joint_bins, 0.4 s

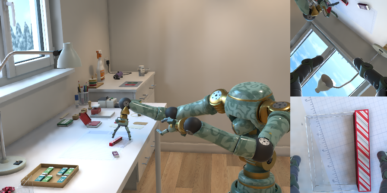R joints 55 55 -1 58 56 -100 37, 453 -486 32, 28 17 -94, 51 -86 0, 83, tips 0 -50 96, 0 49 97. L joints 84 26 -62 89 -65 40 91, 493 -89 197, 14 -97 -20, 74 24 -63, 33, tips 0 22 96, 0 -22 97. Torso joints 206. Camera 1321 1050 636, -54 -81 -22, -83 56 -3

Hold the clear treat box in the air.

120 125 130 126 128 136 125 255 128 130 128 128 126 128 128 128 128 128 128 128 128 102 128 128 128 128 128 128 128
